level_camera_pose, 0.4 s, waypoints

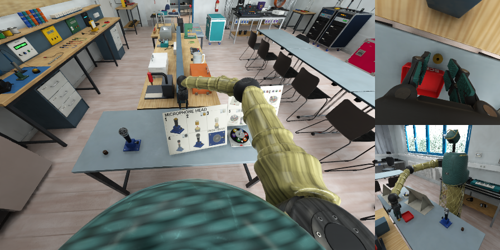R -36 728 832, 0 100 0, 100 0 5, 43. Base. Head -10 50. Camera 1657, 0 77 64, 100 0 0
R491682458500600500600500505043 B500500500 E500500

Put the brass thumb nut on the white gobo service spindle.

R491693458500600500600500504044 B500500501
